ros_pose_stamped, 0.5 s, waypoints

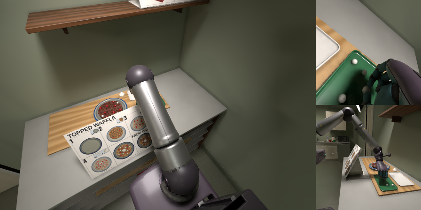R 615 -170 50, 0 0 -100, -2 -100 0, 2, tips 18 33 107, 19 58 108, 7 43 68, -10 40 60, -21 40 54. Base. Camera 11 115 808, 56 -32 -76, -49 -87 0
pose: {position: {x: 0.6148, y: -0.1696, z: 0.0497}, orientation: {x: -1.000, y: 0.010, z: -0.001, w: 0.000}}
gripper: {position: 0.0025}
thumb: {thumb_x: 0.0176, thumb_y: 0.0333, thumb_z: 0.1065}
index: {index_x: 0.0189, index_y: 0.0581, index_z: 0.1081}
middle: {middle_x: 0.0067, middle_y: 0.0434, middle_z: 0.0675}
ring: {ring_x: -0.0096, ring_y: 0.0405, ring_z: 0.0600}
little: {little_x: -0.0212, little_y: 0.0402, little_z: 0.0545}
base: {forward: 0.0000, left: 0.0000, turn_left: 0.000}

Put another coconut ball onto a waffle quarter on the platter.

pose: {position: {x: 0.6636, y: -0.0734, z: 0.0682}, orientation: {x: -0.987, y: -0.161, z: 0.001, w: 0.000}}
gripper: {position: 0.0000}
thumb: {thumb_x: 0.0181, thumb_y: 0.0368, thumb_z: 0.1053}
index: {index_x: 0.0193, index_y: 0.0552, index_z: 0.1067}
middle: {middle_x: 0.0066, middle_y: 0.0443, middle_z: 0.0663}
ring: {ring_x: -0.0102, ring_y: 0.0421, ring_z: 0.0584}
little: {little_x: -0.0209, little_y: 0.0409, little_z: 0.0535}
base: {forward: 0.0000, left: 0.0002, turn_left: 0.000}
